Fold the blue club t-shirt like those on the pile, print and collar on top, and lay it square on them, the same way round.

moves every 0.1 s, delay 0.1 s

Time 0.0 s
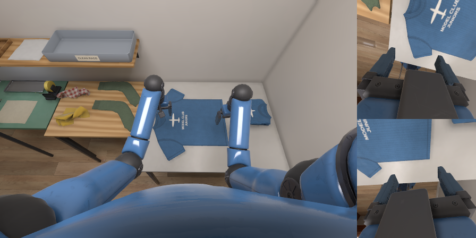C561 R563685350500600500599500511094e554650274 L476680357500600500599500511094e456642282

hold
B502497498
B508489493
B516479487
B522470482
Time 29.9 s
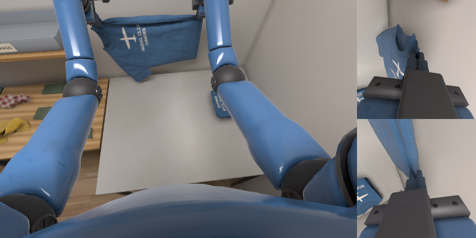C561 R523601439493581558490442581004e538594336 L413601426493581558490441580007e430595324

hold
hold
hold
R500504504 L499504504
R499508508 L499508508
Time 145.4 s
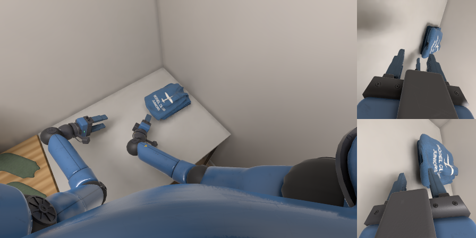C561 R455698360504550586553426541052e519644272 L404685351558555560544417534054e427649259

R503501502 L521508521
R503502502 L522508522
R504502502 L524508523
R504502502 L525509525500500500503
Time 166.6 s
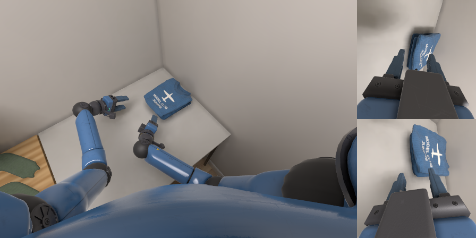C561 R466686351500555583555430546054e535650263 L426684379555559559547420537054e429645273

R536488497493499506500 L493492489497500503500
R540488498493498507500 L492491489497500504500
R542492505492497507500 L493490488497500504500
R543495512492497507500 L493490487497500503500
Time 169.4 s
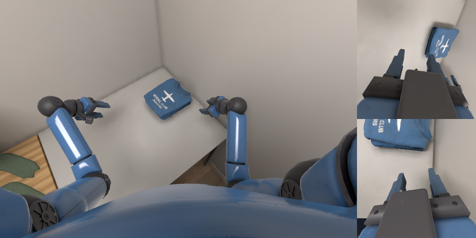C561 R534677368461577551564483575054e553652261 L410666355537581545565443550054e428647266

hold
hold
hold
hold
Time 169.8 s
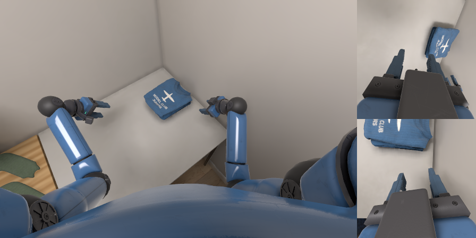C561 R534677368461577551564483575054e553652261 L410666355537581545565443550054e428647266

done
